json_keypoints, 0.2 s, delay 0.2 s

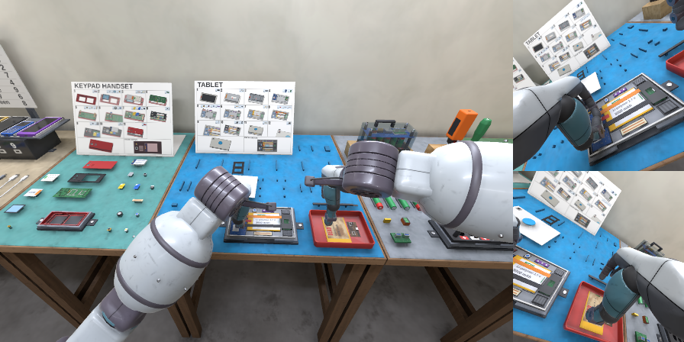R 697 -174 93, 4 -1 -100, 100 -9 4, 49, tips 22 11 153, 22 105 154, 9 54 93. L 702 63 24, 4 0 -100, -100 -1 -4, 0, tips 24 -48 133, 28 -64 135, 9 -55 79. Base. Camera 237 3 555, 80 3 -60, 4 -100 0
{"right": {"points": [692.2, -172.4, 213.1, 663.3, -170.6, 91.7, 731.5, -176.7, 94.7], "thumb": [21.5, 10.6, 153.2], "index": [21.7, 105.1, 154.3], "middle": [8.9, 54.0, 93.1]}, "left": {"points": [697.0, 63.1, 143.9, 692.0, 63.4, 23.6, 712.0, 63.5, 24.4], "thumb": [24.0, -48.4, 132.6], "index": [28.0, -63.8, 135.0], "middle": [9.0, -55.3, 79.5]}, "base": [0.0, 0.0, 0.000]}

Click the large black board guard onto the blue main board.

{"right": {"points": [692.0, -172.6, 213.1, 663.0, -170.7, 91.7, 731.4, -176.8, 94.7], "thumb": [21.7, 10.7, 153.3], "index": [21.8, 105.0, 154.4], "middle": [8.9, 54.0, 93.2]}, "left": {"points": [697.4, 63.3, 153.2, 692.1, 63.4, 32.9, 712.4, 63.4, 33.7], "thumb": [25.0, -53.2, 130.9], "index": [28.8, -60.0, 133.0], "middle": [9.0, -55.2, 79.1]}}
